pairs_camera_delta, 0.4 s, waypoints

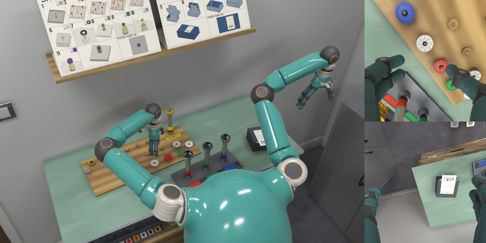R 576 -86 1540, 1 74 67, -96 18 -19, 126, tips 0 -75 146, 12 74 147, -12 74 147. L -127 128 1722, 1 75 67, 14 -66 74, 59, tips 0 39 146, 12 -37 146, -12 -37 147. Base. Camera 1376, -1 -74 -67

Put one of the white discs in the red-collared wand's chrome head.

R: position x=+0 y=+0 z=+0 | L: position x=-14 y=+53 z=+49 rotation rx=+0.1 ry=-0.1 rz=+0.1 grip=+1 thumb thumb_x=+0 thumb_y=-1 thumb_z=+0 index index_x=+0 index_y=+0 index_z=+0 middle middle_x=+0 middle_y=+0 middle_z=+0 | base forward=+0 left=+0 turn_left=+0.0
